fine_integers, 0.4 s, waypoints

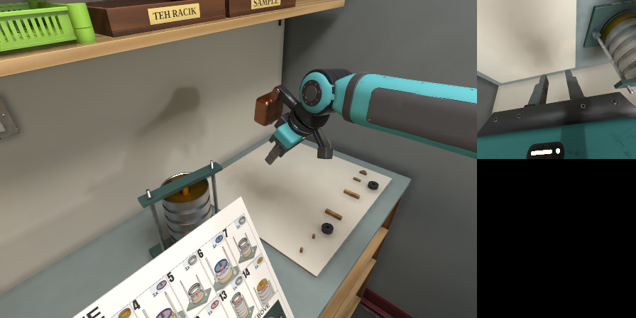R 701 31 1022, 49 13 -86, -25 97 0, 34. Base. Camera 252 413 1407, 71 -43 -56, -54 -84 -3
70091,3123,102245,-3245,25965,927,3421,0,0,0

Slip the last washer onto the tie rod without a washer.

69482,-12235,95670,-3221,25994,816,3421,-3,-3,1
